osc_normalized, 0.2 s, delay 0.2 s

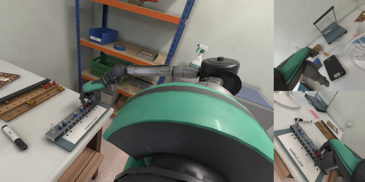R 394 -467 814, 7 3 -100, 94 34 8, 14, tips 15 26 125, 15 66 125, 7 43 74, -10 40 66, -22 39 60. L 514 244 1132, 0 0 -100, -100 0 0, 96, tips 15 12 123, 21 -106 124, 4 -106 125, -13 -107 122, -28 -104 102. Base. Head -72 30. Camera 127 -84 1226, 15 -82 -55, -93 -31 21

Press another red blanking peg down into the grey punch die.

[-0.007, -0.004, -0.003, 0.000, 0.000, 0.000, 0.69, 0.000, 0.000, 0.000, -0.001, -0.013, -0.007, 0.000, 0.000, 0.000, 0.000, 0.000, 0.000, 0.000, 0.000, 0.000, 0.000, 0.000, 0.000, 0.000, 0.000, 0.000, -1.00, 0.000, 0.000, 0.000, 0.000, 0.000, 0.000, 0.000, 0.000, 0.000, 0.000, 0.000, 0.000, 0.000, 0.000, 0.000, 0.000, 0.000, 0.000, 0.000, 0.000]
